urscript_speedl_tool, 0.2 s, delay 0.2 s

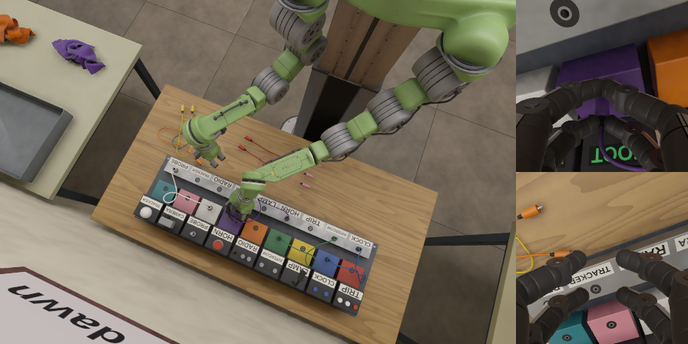R -176 1072 334, 0 100 0, 73 0 -68, 23, tips 18 -20 147, 18 20 147, -18 20 146, -18 -20 147. L -90 1160 129, -30 90 -31, 73 0 -69, 0, tips 18 4 145, 18 -5 145, -18 -8 147, -18 9 147. Base. Camera 1237, 0 97 25, 100 0 0

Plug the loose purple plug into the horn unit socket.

speedl(in_tool([-0.006, 0.000, 0.004, 0.00, 0.00, 0.00]), a=5) # right
rq_move(208) # right
set_thumb([0.000, 0.000, 0.000]) # right
set_index([0.000, 0.000, 0.000]) # right
set_middle([0.000, 0.000, 0.000]) # right
set_ring([0.000, 0.000, 0.000]) # right
speedl(in_tool([-0.019, 0.000, -0.032, 0.00, 0.00, 0.00]), a=5) # left
rq_move(255) # left
set_thumb([0.000, 0.000, 0.000]) # left
set_index([0.000, 0.000, 0.000]) # left
set_middle([0.000, 0.000, 0.000]) # left
set_ring([0.000, 0.000, 0.000]) # left
set_base([0.000, 0.000, 0.00])
